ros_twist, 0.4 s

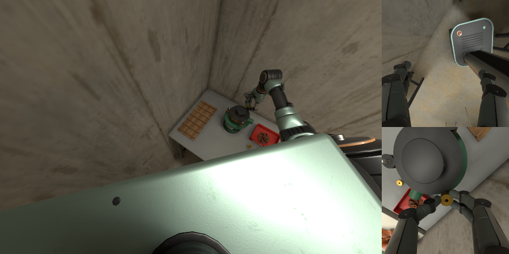R 482 -487 195, 0 0 -100, 100 -8 0, 14, tips 0 -16 145, 12 15 146, -12 16 146. L 70 275 53, 0 0 -100, -27 -96 0, 126, tips 0 75 146, 12 -74 147, -12 -74 147. Base. Camera 111 -15 867, 42 -10 -90, -23 -97 0

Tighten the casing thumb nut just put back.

right_twist: {linear: {x: 0.001, y: 0.004, z: 0.000}, angular: {x: 0.00, y: 0.01, z: -2.11}}
right_gripper: {position: 0.000}
right_thumb: {thumb_x: 0.000, thumb_y: 0.000, thumb_z: 0.000}
right_index: {index_x: 0.000, index_y: 0.000, index_z: 0.000}
right_middle: {middle_x: 0.000, middle_y: 0.000, middle_z: 0.000}
left_twist: {linear: {x: 0.000, y: 0.000, z: 0.000}, angular: {x: 0.00, y: 0.00, z: 0.00}}
left_gripper: {position: 0.126}
left_thumb: {thumb_x: 0.000, thumb_y: 0.000, thumb_z: 0.000}
left_index: {index_x: 0.000, index_y: 0.000, index_z: 0.000}
left_middle: {middle_x: 0.000, middle_y: 0.000, middle_z: 0.000}
cmd_vel: {linear: {x: 0.000, y: 0.000}, angular: {z: 0.000}}
